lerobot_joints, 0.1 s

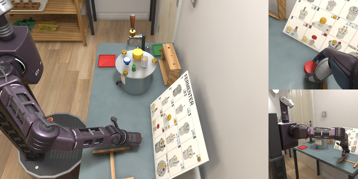R joints 88 55 -122 84 -101 16 -134, 571 -256 763, 0 31 -95, 100 1 0, 23, tips 13 14 105, 12 62 105, 5 37 58, -8 34 53, -17 33 47. Torso joints 584. Base. Camera 557 -760 1722, 1 65 -76, 100 -1 1
{"j1.pos": 87.8, "j2.pos": 54.7, "j3.pos": -121.8, "j4.pos": 83.5, "j5.pos": -100.8, "j6.pos": 16.4, "j7.pos": -134.2, "grip.pos": 28, "thumb_x.pos": 12.6, "thumb_y.pos": 14.3, "thumb_z.pos": 104.6, "index_x.pos": 12.4, "index_y.pos": 62.4, "index_z.pos": 105.4, "middle_x.pos": 5.3, "middle_y.pos": 36.7, "middle_z.pos": 58.4, "ring_x.pos": -7.9, "ring_y.pos": 33.9, "ring_z.pos": 52.6, "little_x.pos": -17.1, "little_y.pos": 32.8, "little_z.pos": 47.5, "t1.pos": 584.0, "forward.pos": 0.0, "left.pos": 0.0, "turn_left.pos": 0.0}

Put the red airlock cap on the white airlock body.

{"j1.pos": 87.8, "j2.pos": 54.7, "j3.pos": -121.8, "j4.pos": 83.5, "j5.pos": -100.9, "j6.pos": 16.4, "j7.pos": -134.2, "grip.pos": 10, "thumb_x.pos": 13.7, "thumb_y.pos": 26.7, "thumb_z.pos": 102.7, "index_x.pos": 13.6, "index_y.pos": 48.7, "index_z.pos": 102.4, "middle_x.pos": 5.3, "middle_y.pos": 36.7, "middle_z.pos": 55.4, "ring_x.pos": -8.0, "ring_y.pos": 33.9, "ring_z.pos": 51.0, "little_x.pos": -17.1, "little_y.pos": 32.7, "little_z.pos": 45.5, "t1.pos": 584.0, "forward.pos": 0.0, "left.pos": 0.0, "turn_left.pos": 0.0}
